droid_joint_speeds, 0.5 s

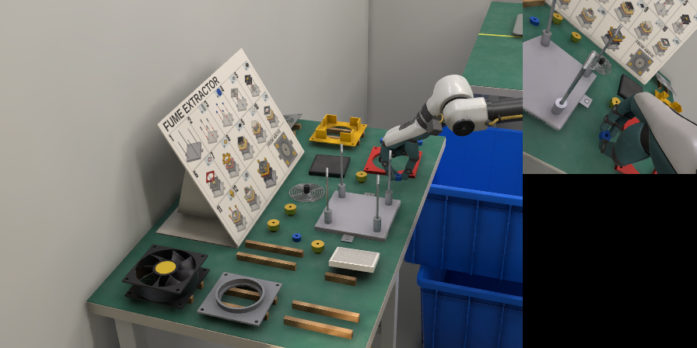R joints -13 36 101 19 -51 28, 394 -436 38, 0 0 -100, 97 -26 0, 8, tips 15 34 124, 24 57 125, 5 57 125, -9 41 57, -21 41 52. Torso joints 438. Base. Camera 483 1024 893, 13 -85 -50, -99 -12 -6

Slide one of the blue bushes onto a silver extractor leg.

[0.01, 0.13, 0.21, 0.09, -0.18, 0.06, 1.00, 0.000, 0.000, 0.000, 0.000, 0.000, 0.000, 0.000, 0.000, 0.000, -0.001, 0.005, -0.002, -0.001, 0.002, -0.002, 0.000, 0.000, 0.000, 0.000]
